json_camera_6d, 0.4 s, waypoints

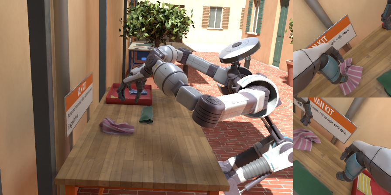R -71 -63 1931, -13 96 24, -98 -8 -20, 51, tips 21 22 153, 30 94 155, 6 94 155. L -95 6 1659, -13 96 26, 97 18 -14, 51, tips 21 -22 153, 30 -94 155, 6 -94 155. Base. Camera 1459, 4 -97 -26
{"right": {"position": [-0.071, -0.063, 1.931], "rotation": [0.173, 0.263, -0.949, -0.976, -0.080, -0.200], "gripper": 0.051, "thumb": [0.021, 0.022, 0.153], "index": [0.030, 0.094, 0.155], "middle": [0.006, 0.094, 0.155]}, "left": {"position": [-0.095, 0.006, 1.659], "rotation": [0.178, -0.238, 0.955, 0.975, 0.176, -0.138], "gripper": 0.051, "thumb": [0.021, -0.022, 0.153], "index": [0.030, -0.094, 0.155], "middle": [0.006, -0.094, 0.155]}, "base": [0.000, 0.000, 0.000]}

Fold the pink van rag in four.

{"right": {"position": [-0.071, -0.063, 1.932], "rotation": [0.173, 0.262, -0.949, -0.976, -0.081, -0.200], "gripper": 0.051, "thumb": [0.021, 0.022, 0.153], "index": [0.030, 0.094, 0.155], "middle": [0.006, 0.093, 0.155]}, "left": {"position": [-0.095, 0.006, 1.659], "rotation": [0.178, -0.237, 0.955, 0.975, 0.176, -0.138], "gripper": 0.051, "thumb": [0.021, -0.022, 0.154], "index": [0.030, -0.093, 0.155], "middle": [0.006, -0.094, 0.155]}, "base": [-0.001, 0.055, 0.000]}
